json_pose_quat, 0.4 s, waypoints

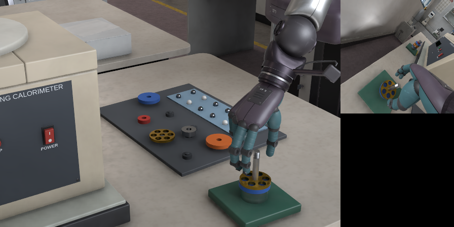R 494 373 106, 0 0 -100, 96 27 0, 66, tips 15 6 124, 23 87 125, 6 87 125, -10 41 62, -22 40 57. Base. Camera 1063 1104 631, -42 -80 -43, -88 47 -1
{"arm": {"position": [0.494, 0.373, 0.106], "rotation": [0.000, -0.604, -0.797, 0.000], "gripper": 0.066, "thumb": [0.015, 0.006, 0.124], "index": [0.023, 0.087, 0.125], "middle": [0.006, 0.087, 0.125], "ring": [-0.010, 0.041, 0.062], "little": [-0.022, 0.040, 0.057]}, "base": [0.000, 0.000, 0.000]}

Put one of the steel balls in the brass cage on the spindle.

{"arm": {"position": [0.494, 0.373, 0.152], "rotation": [0.000, -0.604, -0.797, 0.001], "thumb": [0.016, 0.005, 0.124], "index": [0.023, 0.088, 0.125], "middle": [0.006, 0.088, 0.125], "ring": [-0.010, 0.041, 0.065], "little": [-0.021, 0.039, 0.059]}}
